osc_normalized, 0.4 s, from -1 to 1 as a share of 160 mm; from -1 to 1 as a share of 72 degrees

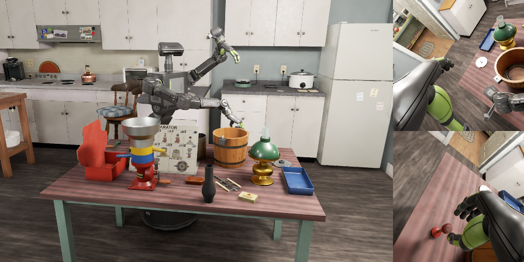R 570 100 133, 0 0 -100, 93 37 0, 37, tips 15 21 125, 21 73 126, 4 73 126, -13 73 122, -27 75 110. L 483 81 610, 0 0 -100, -100 0 0, 96, tips 15 29 113, 21 -122 114, 4 -122 115, -13 -123 111, -29 -119 91. Base. Camera 1537 -1629 748, -58 76 -30, 79 61 1

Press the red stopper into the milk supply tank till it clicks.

[0.000, -0.002, -0.092, 0.000, 0.000, 0.000, 0.23, 0.000, 0.000, 0.000, 0.000, 0.000, 0.000, 0.000, 0.000, 0.000, 0.000, 0.000, 0.000, 0.000, 0.000, 0.000, 0.000, 0.000, 0.000, 0.000, 0.000, 0.000, -1.00, 0.000, 0.000, 0.000, 0.000, 0.000, 0.000, 0.000, 0.000, 0.000, 0.000, 0.000, 0.000, 0.000, 0.000, 0.000, 0.000, 0.000, 0.000]
